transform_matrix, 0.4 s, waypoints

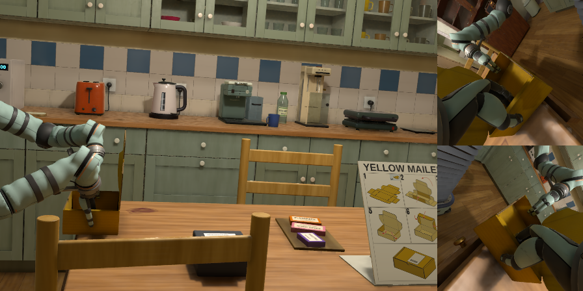R 564 -134 35, 19 1 -98, -10 100 0, 4, tips 13 32 104, 17 48 105, 3 49 105. L 545 87 57, 19 1 -98, -8 100 0, 23, tips 13 -21 104, 18 -57 105, 3 -57 105. Base. Camera 738 -1514 460, 11 98 -14, 99 -10 8
right matrix: -0.977 -0.095 0.189 0.564 -0.094 0.995 0.014 -0.134 -0.190 -0.004 -0.982 0.035; gripper: 0.004; thumb: 0.013 0.032 0.104; index: 0.017 0.048 0.105; middle: 0.003 0.049 0.105
left matrix: -0.979 -0.083 0.187 0.545 -0.082 0.997 0.015 0.087 -0.187 -0.001 -0.982 0.057; gripper: 0.023; thumb: 0.013 -0.021 0.104; index: 0.018 -0.057 0.105; middle: 0.003 -0.057 0.105
base: 0.000 0.000 0.000

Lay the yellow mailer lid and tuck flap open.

right matrix: -0.978 -0.086 0.190 0.564 -0.084 0.996 0.021 -0.133 -0.191 0.004 -0.982 0.026; gripper: 0.000; thumb: 0.017 0.060 0.089; index: 0.017 0.029 0.096; middle: 0.004 0.041 0.101
left matrix: -0.978 -0.092 0.188 0.545 -0.092 0.996 0.008 0.086 -0.188 -0.010 -0.982 0.101; gripper: 0.034; thumb: 0.013 -0.017 0.104; index: 0.018 -0.061 0.106; middle: 0.003 -0.061 0.105
